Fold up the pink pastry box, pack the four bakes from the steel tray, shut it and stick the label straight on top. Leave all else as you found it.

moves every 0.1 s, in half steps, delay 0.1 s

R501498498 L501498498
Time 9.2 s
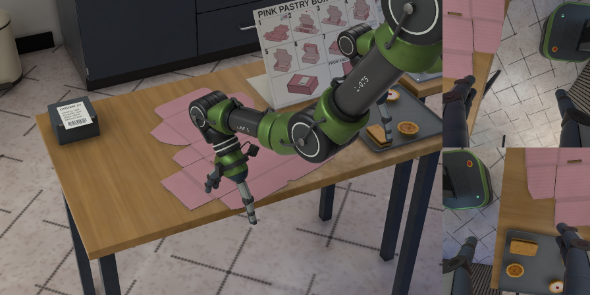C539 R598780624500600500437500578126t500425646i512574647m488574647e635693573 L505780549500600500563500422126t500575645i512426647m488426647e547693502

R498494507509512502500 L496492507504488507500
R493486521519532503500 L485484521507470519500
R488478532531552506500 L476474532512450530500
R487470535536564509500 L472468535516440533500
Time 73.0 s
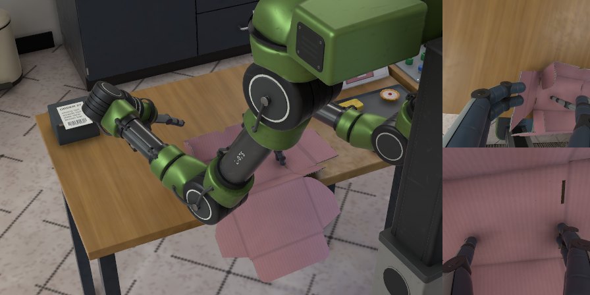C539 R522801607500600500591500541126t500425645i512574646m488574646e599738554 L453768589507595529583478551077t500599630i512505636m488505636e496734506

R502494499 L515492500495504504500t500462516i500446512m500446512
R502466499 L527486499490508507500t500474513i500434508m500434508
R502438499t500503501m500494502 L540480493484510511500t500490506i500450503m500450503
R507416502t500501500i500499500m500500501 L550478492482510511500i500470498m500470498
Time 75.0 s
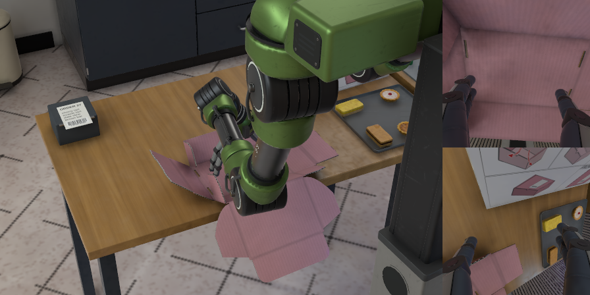C539 R550780669539591512587459529126t500425645i512574647m488574647e587710593 L511795603500600499590500543126t500575645i512426647m488426647e518737512

L501554498
L499542498
L499526498
R500500500
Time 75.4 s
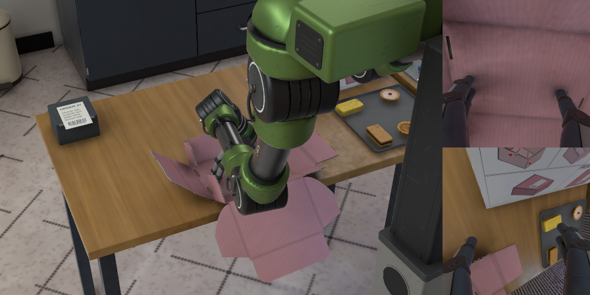C539 R551780669538591513587459529126t500425645i512574647m488574647e587710593 L512801603500600500590500544126t500575645i512424646m488424646e518737512

Li500502501m500502501
Li500503501m500503501
hold
Lm500504501
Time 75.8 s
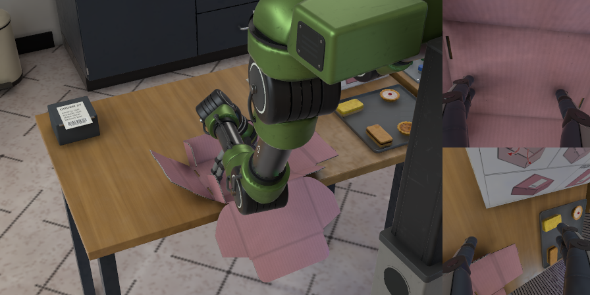C539 R551780669538591513587459529126t500425645i512574647m488574647e587709593 L512801603500600500590500544126t500575645i512424646m488424646e518737512

Lt500500501i500504502
R499500502 Lm500504502
Lm500505502
Li500504501
R499500502 Lt500499500i500505501m500505502
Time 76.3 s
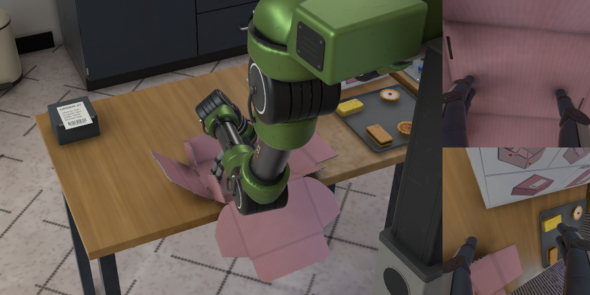C539 R551780669538591513587459529126t500425645i512574647m488574647e587709593 L511801603500600501590500544126t500576646i512425646m488425646e518737512

hold
Li500505502
Rt500497499i500497500m500497500 Lm500505503
Rt500484492i500495501m500494501 Li500505503m500506503
Rt500478486i500480505m500480505
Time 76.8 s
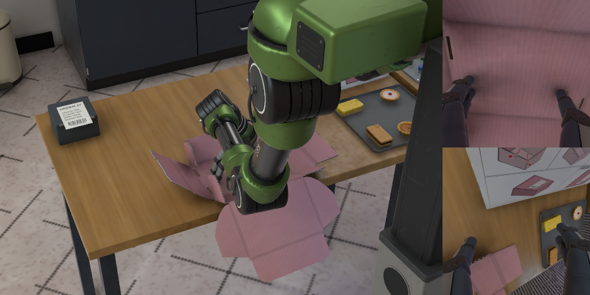C539 R550780669538591513587459529126t500423645i512572647m488572647e587709594 L511801603500600500590500544126t500576645i512425646m488425646e518737513

Rt500480487i500480505m500480505 Li500506503
Rt500488491i500479504m500479504 Lt500498501
Ri500479502m500479502 Lm500507503
Ri500479501m500479501
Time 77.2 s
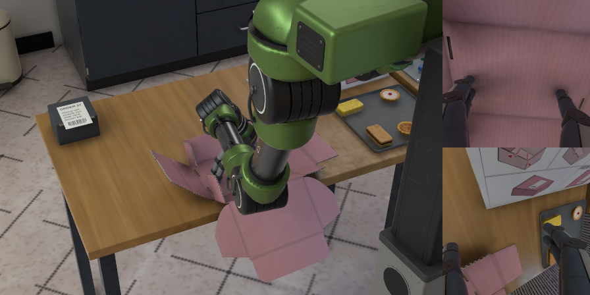C539 R550779669538591513587459529126t500401631i512551652m488550652e587709594 L511801603499600500590500544126t500576645i512425646m488425646e518737513

Ri500479499m500479499
Ri500480498m500480498
Ri500480497m500480497 Li500507502m500508502
Ri500480495m500480495
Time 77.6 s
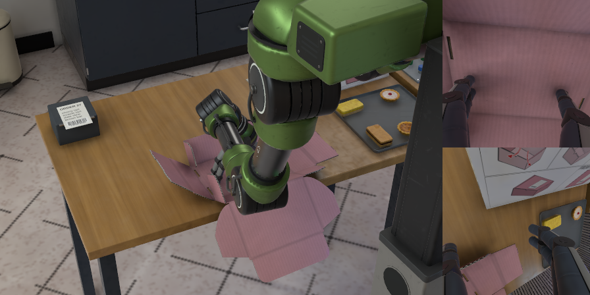C539 R550780669538591513587459529109t500400630i512526651m488526651e587709594 L511801603499600500590500544126t500576645i512425647m488425647e518737513

Ri500481494m500481494
Ri500483494m500484494 Lm500508503
Ri500487494m500488494 Lt500497501i500507503
Ri500491494m500491494
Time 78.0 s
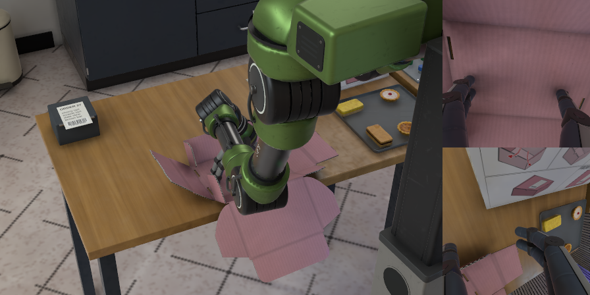C539 R550779669538591513587459529087t500400630i512504645m488504645e587709594 L511801603499600500590500544126t500576645i512425646m488425646e518737512

Ri500494495m500494495
Ri500496495m500495495
R499504498i500496496m500496496 Lt500497502i500508503m500509504
R501506496500498500500
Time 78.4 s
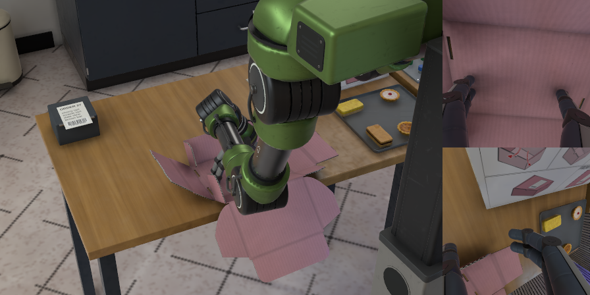C539 R550780669538591513587459529078t500400630i512496638m488496638e587709594 L511801603499600500590501544126t500576645i512425646m488425646e518737512

R502510491 Lt500496502
R503514489
R505526482 Li500508503m500509503
R511540474
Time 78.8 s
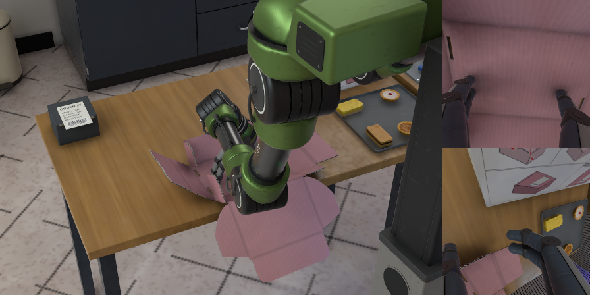C539 R551781668538591513586459530077t500400630i512494637m488494637e588711592 L511801603499600500590500544126t500576645i512425646m488425647e518737513

R522562461 Lm500510503
R532568450
R539544447
R541510447
